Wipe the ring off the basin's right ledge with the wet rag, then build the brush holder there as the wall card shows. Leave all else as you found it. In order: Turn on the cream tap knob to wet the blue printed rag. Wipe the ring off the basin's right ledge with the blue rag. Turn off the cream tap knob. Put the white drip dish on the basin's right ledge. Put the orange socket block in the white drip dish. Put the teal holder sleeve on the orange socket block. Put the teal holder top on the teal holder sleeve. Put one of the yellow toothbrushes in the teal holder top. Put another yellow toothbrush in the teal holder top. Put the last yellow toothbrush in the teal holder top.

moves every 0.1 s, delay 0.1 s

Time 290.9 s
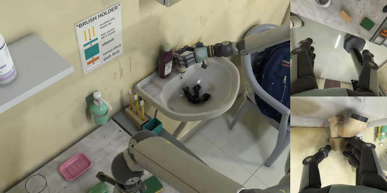C548 R539768552405531510490500401038t500471645i523524647m500527647r477517647e663697524 L488726343501600501551499586126t500576645i523426647m500426647r477426647e544628298

Rr500495500
Rr500495500
Rr500495500
Rr500495500
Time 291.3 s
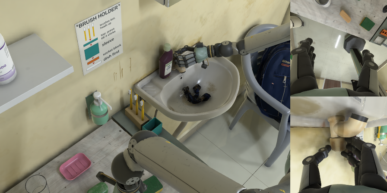C548 R539768552405531510490500401039t500471645i523524647m500527647r477512647e663697524 L488726343501600501551499586126t500576645i523426647m500426647r477426647e544628298

Rr500495500
Rt500505499i500497499m500497499r500498499
Rt500515496i500492498m500492498r500495497
Rt500525491i500487496m500487496r500491495
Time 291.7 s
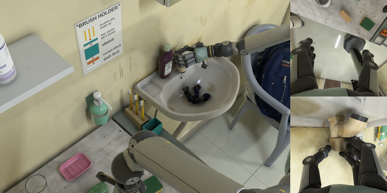C548 R539768552405531510490500401038t500471645i523524647m500527647r477506647e663697524 L488726343501600501551499586126t500576645i523426647m500426647r477426647e544628298

Rt500527489i500485495m500485496r500490495
Ri500484495m500483495r500491496
Ri500483495m500482495r500495498
Rt500523491
